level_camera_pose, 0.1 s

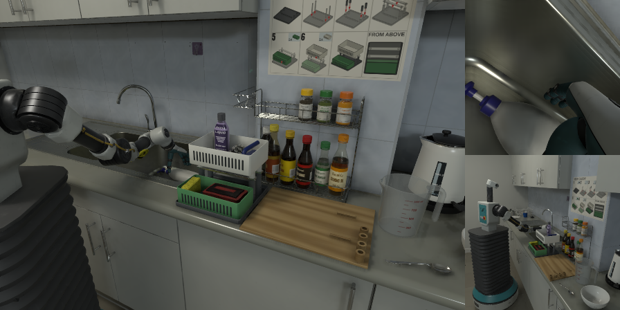R -289 632 1372, 4 100 -9, 54 5 84, 96, tips 15 -16 121, 21 109 122, 4 109 123, -12 111 119, -28 108 100. Base. Camera 1376, 0 38 92, 100 1 0
R428658593504600491554505584096t500500500i500500500m500500500r500500500l500500500 B500500500

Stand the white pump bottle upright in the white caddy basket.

R427662593498599490556510582096l500501500
